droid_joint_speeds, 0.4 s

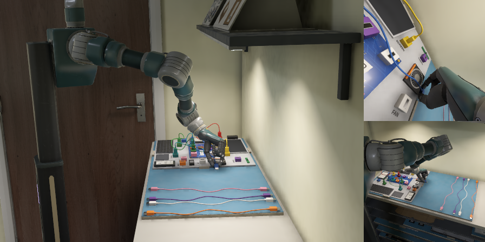R joints 76 44 -123 97 30 -76 95, 507 -287 31, -15 -40 -90, 94 -35 0, 3, tips 15 35 124, 16 61 125, 6 44 67, -9 40 59, -21 40 54. Torso joints 856. Camera -222 -1780 593, 36 91 -23, 93 -37 -3

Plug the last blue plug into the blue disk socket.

[0.17, 0.13, 0.05, 0.23, 0.08, -0.11, -0.08, 1.00, 0.001, 0.013, -0.004, 0.001, -0.014, -0.004, 0.000, 0.003, -0.009, -0.001, 0.005, -0.005, -0.002, 0.004, -0.004, 0.000]
